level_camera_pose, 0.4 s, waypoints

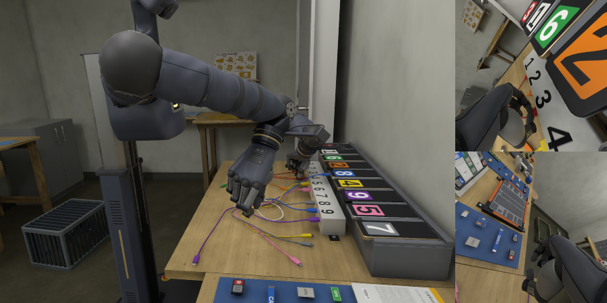R 35 283 528, -17 98 8, -47 0 -88, 6, tips 17 32 106, 18 62 108, 6 44 74, -10 40 66, -21 39 59. L 238 411 1002, -24 97 2, -5 0 -100, 0, tips 15 -41 107, 19 -53 110, 7 -45 63, -10 -43 56, -22 -42 51. Base. Camera 432, -1 28 96, 100 5 0
R509571382483598508453500412006t500500500i500500500m500500500r500500500l500500500 L559603500476597502495500400000t500500500i500500500m500500500r500500500l500500500 B500500500

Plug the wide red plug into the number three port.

R509571382483598509453500412007t500499500m500500499 L562603500476597502495500400000t507475478i507526476
